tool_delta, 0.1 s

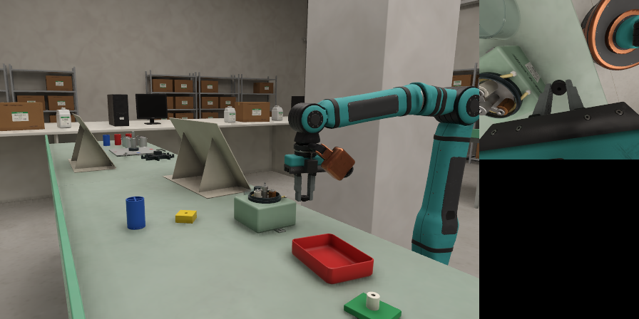R 187 276 957, 0 100 0, 97 0 26, 26. Camera 1248, 0 17 98, 100 0 0

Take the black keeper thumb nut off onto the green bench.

R498510532500499525474
